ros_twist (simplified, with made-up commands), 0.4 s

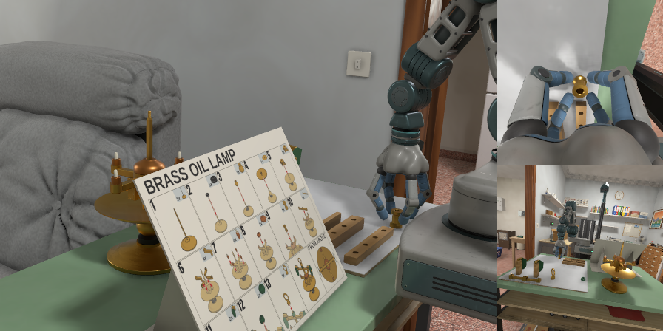R 299 -230 43, 0 0 -100, -71 71 0, 42, tips 0 -30 157, 31 0 158, 0 30 158, -31 0 157. Base. Camera -136 1074 498, 52 -81 -26, -84 -55 4

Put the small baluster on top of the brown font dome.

twist: {linear: {x: 0.000, y: -0.001, z: -0.009}, angular: {x: 0.00, y: 0.00, z: 0.00}}
gripper: {position: 0.041}
thumb: {thumb_x: 0.000, thumb_y: 0.000, thumb_z: 0.000}
index: {index_x: 0.000, index_y: 0.000, index_z: 0.000}
middle: {middle_x: 0.000, middle_y: 0.000, middle_z: 0.000}
ring: {ring_x: 0.000, ring_y: 0.000, ring_z: 0.000}
cmd_vel: {linear: {x: 0.000, y: 0.000}, angular: {z: 0.000}}
